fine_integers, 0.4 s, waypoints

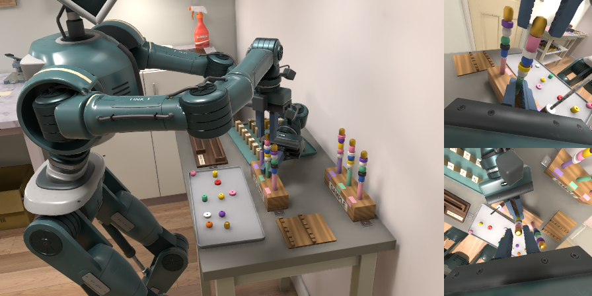R 470 -28 973, 0 0 -100, 85 -52 0, 23. L 472 -27 866, -44 -83 -34, -88 47 0, 11. Base. Camera 423 -1051 1478, -6 88 -47, 100 4 -6
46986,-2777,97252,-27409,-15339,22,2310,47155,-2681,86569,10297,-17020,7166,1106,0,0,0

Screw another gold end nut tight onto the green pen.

47009,-2771,97273,-27408,-15339,21,710,47151,-2682,86535,10306,-17024,7159,7,-10,-12,0
